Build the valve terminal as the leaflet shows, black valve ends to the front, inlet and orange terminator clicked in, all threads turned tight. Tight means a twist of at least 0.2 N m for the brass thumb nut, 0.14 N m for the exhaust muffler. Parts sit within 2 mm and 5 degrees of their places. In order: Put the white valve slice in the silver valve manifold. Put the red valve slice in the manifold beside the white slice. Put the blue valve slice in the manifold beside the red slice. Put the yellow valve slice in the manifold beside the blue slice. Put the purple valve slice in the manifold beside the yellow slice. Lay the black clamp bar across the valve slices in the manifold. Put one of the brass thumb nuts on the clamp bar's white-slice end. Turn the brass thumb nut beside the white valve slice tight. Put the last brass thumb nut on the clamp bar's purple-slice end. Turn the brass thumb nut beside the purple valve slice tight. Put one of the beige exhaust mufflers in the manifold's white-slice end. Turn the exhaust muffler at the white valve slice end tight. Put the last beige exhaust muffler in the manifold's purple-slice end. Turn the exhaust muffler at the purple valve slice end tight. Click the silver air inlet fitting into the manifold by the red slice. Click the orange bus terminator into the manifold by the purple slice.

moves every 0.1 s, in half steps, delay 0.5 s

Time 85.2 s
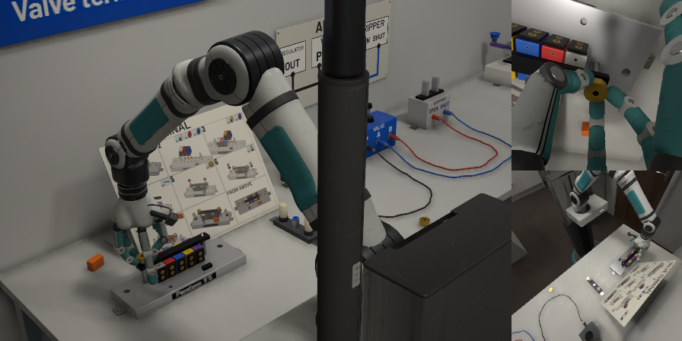C526 R430706571501600499401501516019t500482647i589471645m510513647r490514646l400467640e491584515

R502498500500602500500
R502498500500604500500
R504498501500604500500
R504498501502604500500
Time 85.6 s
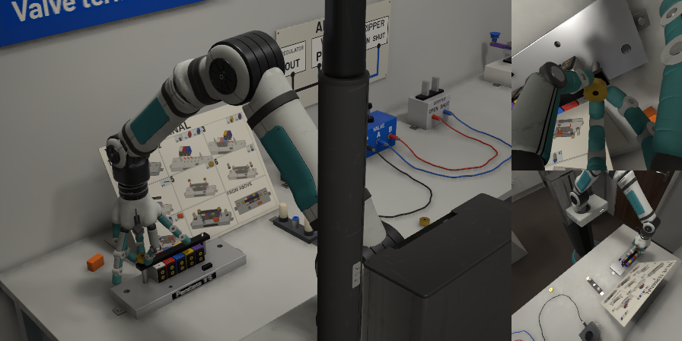C526 R430706571500600498434501575019t500482647i589471645m510513647r490514646l400467640e491584515

R504498501502604500500
R502498499500604500500
R502498499500604502500
R504498499502604500500
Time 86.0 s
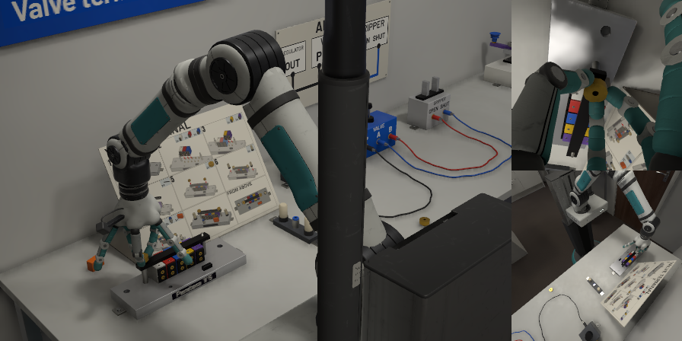C526 R430706571500600499507501600019t500482647i589471645m510514647r490514646l400467640e491584515

R504498499502604500500
R502498499500602500500
R502498499500602500500
R502498499500604500500t501509495m493494496r505493496
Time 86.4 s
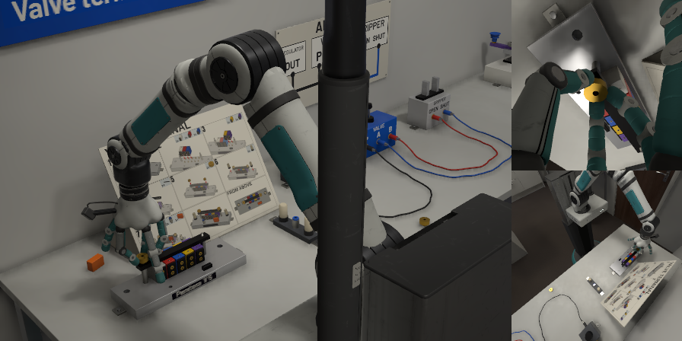C526 R430706571500600500576500565019t500482647i589471645m510514647r490515646l400467640e491584514

R502498499500578500500t500505498m497497498r502497498
R502500499498534500500t500499500m500499500r499500500
R500500498498480501500m501500500
R502500499498430501500t500499500m500501500r499501500
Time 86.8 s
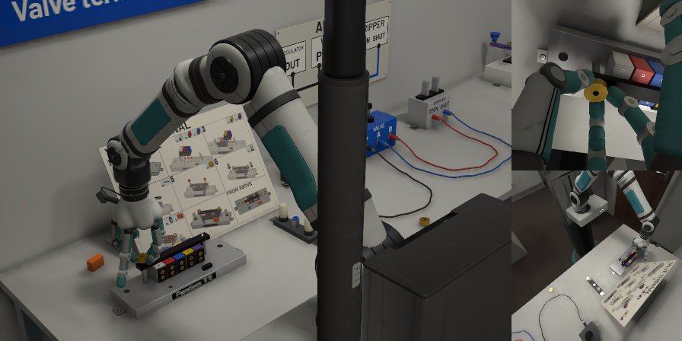C526 R430706571500600501600500493020t500482647i589471645m510514647r490515646l400467640e491584514

R502498500500402500500t500499500
R502498500500396500500t500498500m501501499r499502500
R502498500500396500500t500496499m503503499r498504499
R502498500500396502500r498503500
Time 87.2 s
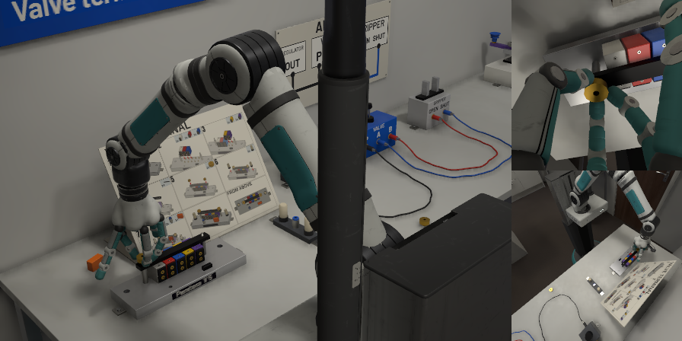C526 R430706571500600500590500457022t500480647i589471645m511515647r489515647l400467640e491584514

R502498499500396502500t500498500i503499498m503503500r499502500l498500499
R504498499500398500500i513496493m501502500l494498495
R504498499500398500500i516495490m500501500l492497493
R502498500498396500500i516495489l493498495
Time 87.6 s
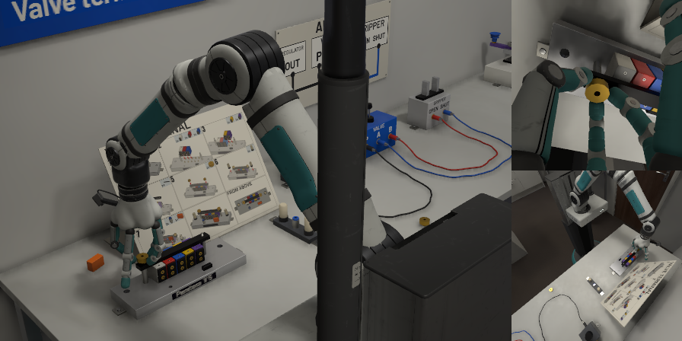C526 R430706571501600500598499522025t500479647i589471645m512517647r488516647l400467640e491584514

R502498500498396500500i510497492l493498495
R502498500500396500500i509497493l496499496
R504498499500396500500l496499496
R504498499500396500500l493498494
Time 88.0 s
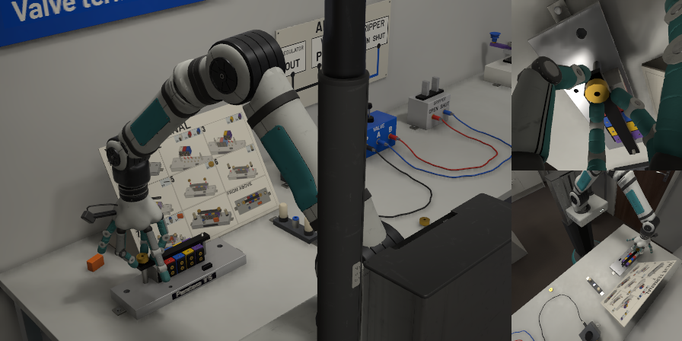C526 R430706571500600500554500584031t500476647i597468642m514519647r487519646l398467639e491584514

R502498500500398502500i504499497l491497492
R502498500500398502500
R502498500500396500500l497499497
R502498499500396500500
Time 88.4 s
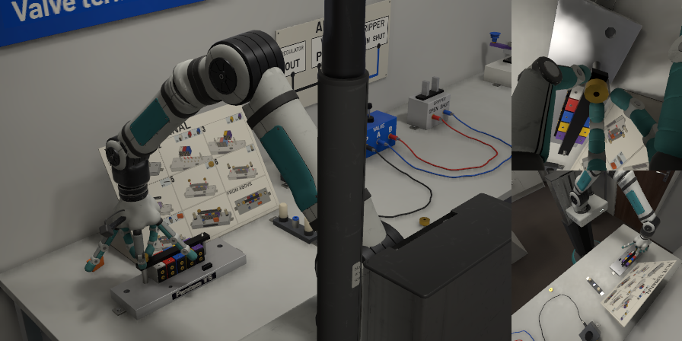C526 R430706571501600500477500597031t500476647i609465633m514520647r487519646l394465635e491584514

R502498499500396500500
R504498499500396500500
R504498501500398500500
R502498500500398500500
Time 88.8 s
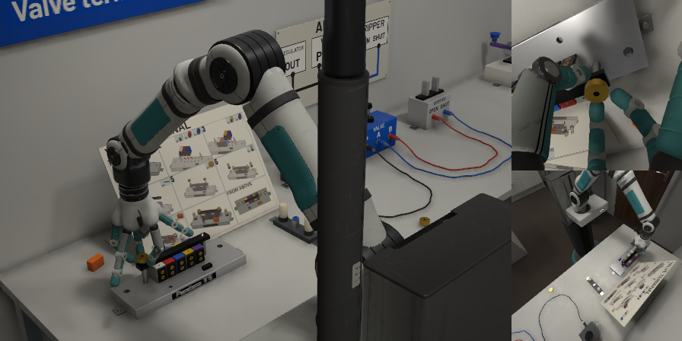C526 R430706571500600500415500553031t500476647i612464630m514520647r487519646l387463629e491584514

R502498499500396500500
R502498499500396500500
R502498500500396500500
R502498500500396500500
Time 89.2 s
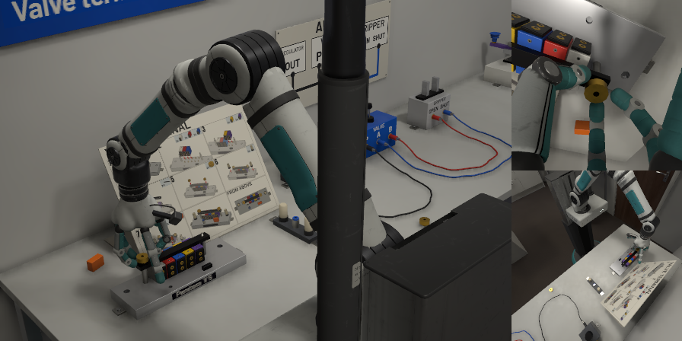C526 R430706571500600500403500477031t500476647i613463629m514520647r487519646l387463629e491584514

R504498499500398500500
R504498499500398500500
R502498500500396500500
R502498500500408500500t500503500m499498500r501498500
